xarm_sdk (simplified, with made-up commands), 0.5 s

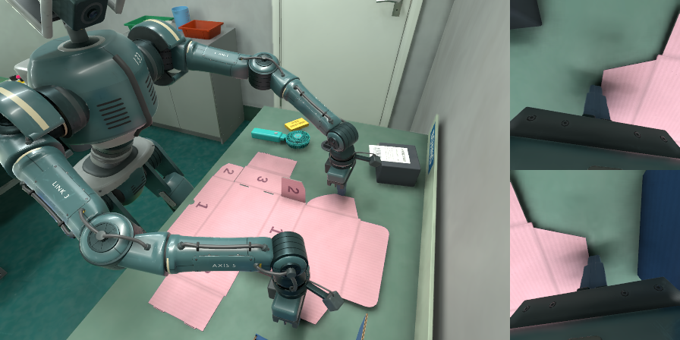R 629 -205 18, 11 -8 -99, 8 -99 9, 0. L 636 204 17, 10 8 -99, -10 -99 -9, 0. Base. Camera 700 -461 676, -35 66 -66, 90 42 -6
right.set_servo_cartesian([629.2, -204.8, 18.4, 175.1, -6.0, 4.9])
right.set_gripper_position(0)
left.set_servo_cartesian([635.7, 203.8, 16.9, -174.9, -5.4, -6.2])
left.set_gripper_position(0)
base.move(0.0, 0.0, 0.0)

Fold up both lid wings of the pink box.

right.set_servo_cartesian([626.4, -186.1, 52.1, 183.5, -20.1, -2.7])
left.set_servo_cartesian([632.1, 184.2, 49.8, -183.4, -19.8, 1.7])
base.move(-0.1, 0.1, 0.0)
